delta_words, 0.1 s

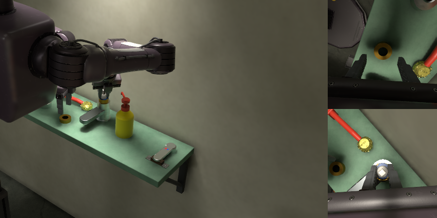R -170 853 1455, -14 90 40, 94 -1 35, 21. L -323 900 1411, 0 100 0, 23 0 97, 64. Base. Camera 971, 5 53 85, 100 -9 0

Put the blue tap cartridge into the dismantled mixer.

R right 1 down 12 near 1 tipnear 1 close 11 L away 1 tipaway 0 B500500500
